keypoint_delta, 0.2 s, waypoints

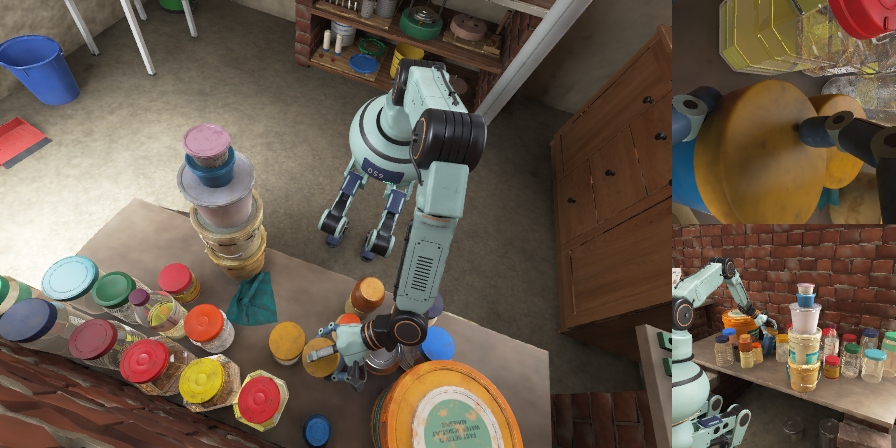R 60 783 90, -67 71 -21, -60 -35 72, 63, tips 0 -50 146, 13 12 142, -42 27 147. Base. Camera 977, 11 86 50, 99 -13 0

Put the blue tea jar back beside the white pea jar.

R508505502481487508501494487t499525495i500501500m528467486 B500500500
